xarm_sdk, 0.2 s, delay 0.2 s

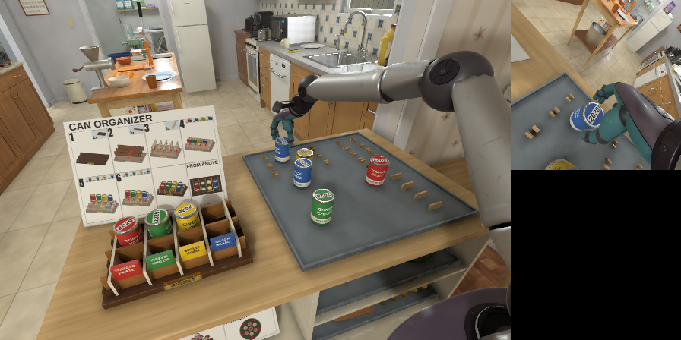R 785 63 96, 0 0 -100, 97 25 0, 68, tips 15 5 124, 24 88 125, 6 89 125, -10 40 66, -21 39 60. Base. Camera 32 382 528, 79 -22 -57, -30 -95 -5
arm.set_servo_cartesian([785.4, 63.4, 95.8, -179.8, 0.1, 104.4])
arm.set_gripper_position(605)
arm.move_thumb(14.8, 5.1, 124.4)
arm.move_index(23.6, 88.3, 125.5)
arm.move_middle(6.4, 88.7, 125.1)
arm.move_ring(-9.6, 40.1, 65.6)
arm.move_little(-21.1, 39.4, 59.8)
base.move(0.0, 0.0, 0.0)

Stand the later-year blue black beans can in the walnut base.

arm.set_servo_cartesian([786.0, 63.2, 88.9, -179.9, 0.1, 104.4])
arm.set_gripper_position(554)
arm.move_thumb(14.8, 10.2, 124.4)
arm.move_index(23.6, 84.3, 125.5)
arm.move_middle(6.4, 83.7, 125.1)
arm.move_ring(-9.6, 40.1, 65.2)
arm.move_little(-20.9, 39.4, 59.9)
base.move(-0.1, 0.1, 0.0)
